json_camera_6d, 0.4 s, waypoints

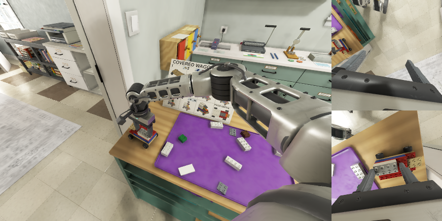R -101 95 596, 0 74 67, -84 -37 41, 67. L -395 42 159, 0 74 67, -91 27 -30, 110. Base. Head -24 42. Camera 559, 0 -74 -67
{"right": {"position": [-0.101, 0.095, 0.596], "rotation": [-0.549, 0.564, -0.616, -0.836, -0.370, 0.406], "gripper": 0.067}, "left": {"position": [-0.395, 0.042, 0.159], "rotation": [0.407, 0.612, -0.678, -0.913, 0.273, -0.302], "gripper": 0.110}, "base": [0.000, 0.000, 0.000], "head": [-0.417, 0.735]}

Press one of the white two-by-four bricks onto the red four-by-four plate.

{"right": {"position": [-0.101, 0.093, 0.595], "rotation": [-0.550, 0.560, -0.620, -0.835, -0.376, 0.401], "gripper": 0.067}, "left": {"position": [-0.395, 0.041, 0.159], "rotation": [0.407, 0.612, -0.678, -0.914, 0.273, -0.301], "gripper": 0.110}, "base": [0.000, 0.000, 0.000], "head": [-0.417, 0.734]}
